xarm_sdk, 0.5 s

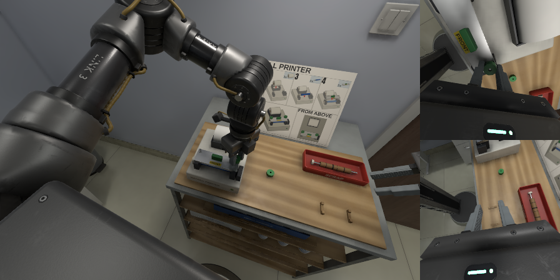R 498 -247 200, -9 70 -71, 99 13 0, 36. L 471 107 121, 0 0 -100, 89 -46 0, 26. Base. Camera 121 34 606, 60 29 -75, 44 -90 0
right.set_servo_cartesian([497.8, -246.8, 200.3, 179.8, -45.0, 97.6])
right.set_gripper_position(277)
left.set_servo_cartesian([471.5, 107.1, 120.7, -179.9, 0.1, 62.8])
left.set_gripper_position(202)
base.move(0.0, 0.0, 0.0)

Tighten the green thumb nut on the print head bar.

right.set_servo_cartesian([497.8, -246.8, 200.4, 180.0, -44.9, 97.5])
left.set_servo_cartesian([472.5, 107.4, 121.5, -179.9, 0.1, -1.9])
left.set_gripper_position(109)
